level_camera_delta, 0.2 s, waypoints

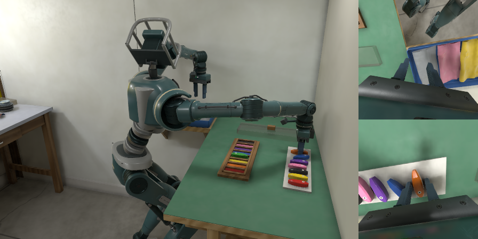R 528 637 1203, -1 100 -1, 31 1 95, 33. L 102 469 1574, 0 100 -1, -76 0 66, 45. Base. Camera 658, -1 36 93, 100 3 0

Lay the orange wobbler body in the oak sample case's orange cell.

R500500500500500500498 B500500500
